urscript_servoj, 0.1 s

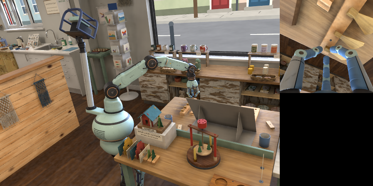R joints 43 55 56 4 62 -135, 468 -465 63, 0 -4 -100, 0 100 -4, 24, tips 0 -20 147, 17 10 146, -17 10 146. Torso joints 282. Base. Camera -1205 -1198 987, 72 56 -42, 56 -82 -14
servoj([0.7552, 0.9520, 0.9794, 0.0657, 1.0908, -2.3495])
rq_move(212)
set_thumb([0.000, -0.020, 0.147])
set_index([0.017, 0.010, 0.146])
set_middle([-0.017, 0.010, 0.146])
set_torso([0.282])
set_base([0.000, 0.000, 0.0000])

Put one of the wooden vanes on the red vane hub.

servoj([0.7528, 0.9652, 0.9889, 0.0665, 1.0680, -2.3490])
rq_move(211)
set_index([0.018, 0.010, 0.146])
set_middle([-0.018, 0.010, 0.146])
set_base([0.000, 0.000, -0.0001])
